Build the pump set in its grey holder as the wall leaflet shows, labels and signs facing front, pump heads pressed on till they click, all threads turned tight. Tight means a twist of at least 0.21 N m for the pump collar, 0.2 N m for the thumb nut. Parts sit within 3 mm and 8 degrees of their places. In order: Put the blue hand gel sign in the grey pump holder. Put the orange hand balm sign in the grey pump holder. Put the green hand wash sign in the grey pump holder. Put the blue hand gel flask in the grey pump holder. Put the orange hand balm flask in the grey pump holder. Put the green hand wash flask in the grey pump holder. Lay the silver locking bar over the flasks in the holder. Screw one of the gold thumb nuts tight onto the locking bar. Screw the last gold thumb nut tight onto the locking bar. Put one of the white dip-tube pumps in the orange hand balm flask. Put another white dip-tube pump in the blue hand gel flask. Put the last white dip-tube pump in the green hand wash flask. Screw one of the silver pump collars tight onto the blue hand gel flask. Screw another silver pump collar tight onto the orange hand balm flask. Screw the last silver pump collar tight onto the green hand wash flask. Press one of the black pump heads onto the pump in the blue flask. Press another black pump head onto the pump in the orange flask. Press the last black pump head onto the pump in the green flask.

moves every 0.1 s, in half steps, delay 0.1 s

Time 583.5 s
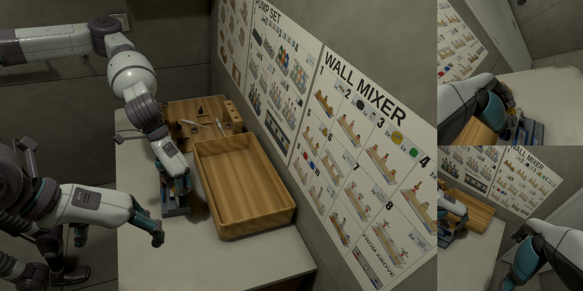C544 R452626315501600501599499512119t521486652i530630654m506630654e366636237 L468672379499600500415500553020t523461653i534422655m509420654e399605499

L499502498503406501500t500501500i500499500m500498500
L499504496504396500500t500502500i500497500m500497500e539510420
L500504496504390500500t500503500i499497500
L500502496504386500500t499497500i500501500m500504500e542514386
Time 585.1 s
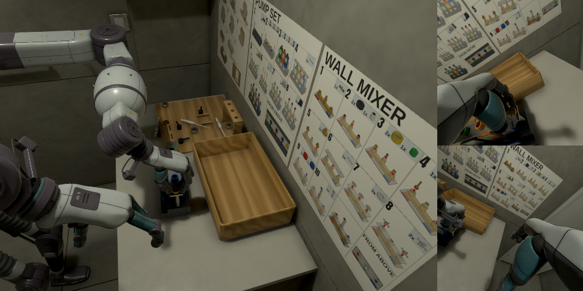C544 R452626315501600501599499512119t521486652i530630654m506630654e366636237 L468672379500600501401500486018t522460653i534422654m509423654e404602488

L503498501496600500500e463480575
L502496499496586500500t499489497e473472552
L502498499494576500500
L502498499494564500500t499492498m500504499
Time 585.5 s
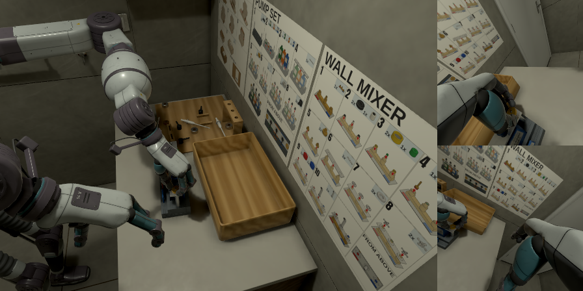C544 R452626315501600501599499512119t521486652i530630654m506630654e366636237 L468672379500600502411499545017t522460653i534422654m509423654e400598497

L500498500496518500500t500497500i500501500m500501500e492528512
L499500498498464501500t501500500i500499500m500499500e499548498
L499504498499430503500t501501500
L499504498501414502500t501501500i500498500m500499500
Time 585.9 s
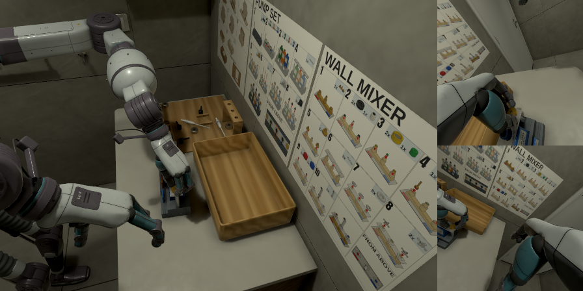C544 R452626315501600501599499512119t521486652i530630654m506630654e366636237 L468671379500600500418500558018t521460653i534422654m509422654e398603500

L499502496502404499500t501501500i500498500m500499500
L500504496504396499500t501503500i500497500m500497500e538512418
L500504496504390500500t500501500i500499500m500499500
L500502496504386500500i500503500e542514386
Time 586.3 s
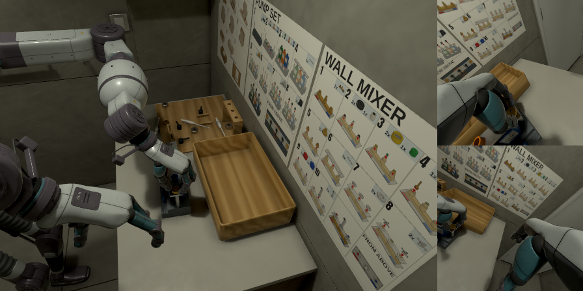C544 R452626315501600501599499512119t521486652i530630654m506630654e366636237 L468672379500600498400500496022t522462653i534419654m509421654e403607490

L500504496505384502500t499500500m500499500e540504380
L501498497506440500500i500504500m500499500e525472429
L499498498504528500500t500498500i500499500m500501500
L498498505502592499500t501494499i499500500m500503500
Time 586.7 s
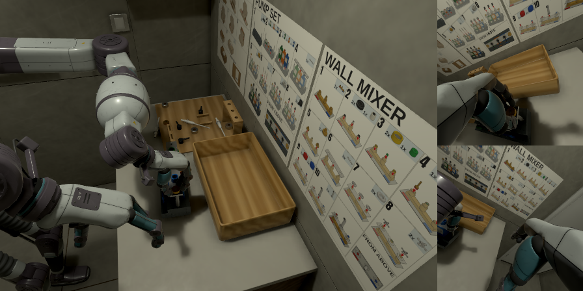C544 R452626314501600501599499512119t521486652i530630654m506630654e366636237 L468672378500600498425499434023t521463653i534422654m509419654e410608471

L497498508499612498500t501490497i499502499m500505498
L499496507497612499500t501489497i499504499m500505498e458492603
L501498504496608500500t499490497i500505499m500505498
L503498501496598500500e463490575
